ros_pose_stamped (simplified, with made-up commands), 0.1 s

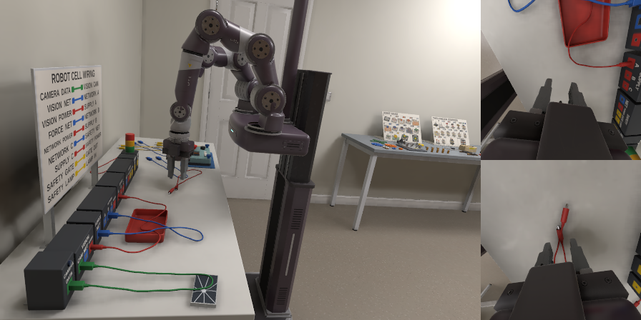R 350 -10 859, 0 1 -100, 100 -1 0, 36. L 343 189 939, 0 0 -100, 94 -35 0, 36. Base. Camera 305 1198 1322, -16 -94 -29, -98 14 12
right_pose: {position: {x: 0.3497, y: -0.0101, z: 0.8586}, orientation: {x: -0.712, y: -0.702, z: -0.004, w: 0.001}}
right_gripper: {position: 0.0364}
left_pose: {position: {x: 0.3433, y: 0.1885, z: 0.9394}, orientation: {x: -0.821, y: -0.571, z: 0.001, w: 0.002}}
left_gripper: {position: 0.0356}
base: {forward: 0.0000, left: 0.0000, turn_left: 0.000}

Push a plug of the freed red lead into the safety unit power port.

right_pose: {position: {x: 0.3496, y: -0.0103, z: 0.8585}, orientation: {x: -0.713, y: -0.701, z: -0.007, w: -0.001}}
left_pose: {position: {x: 0.3435, y: 0.1885, z: 0.9394}, orientation: {x: -0.821, y: -0.571, z: 0.001, w: 0.002}}
base: {forward: 0.0000, left: -0.0001, turn_left: 0.000}
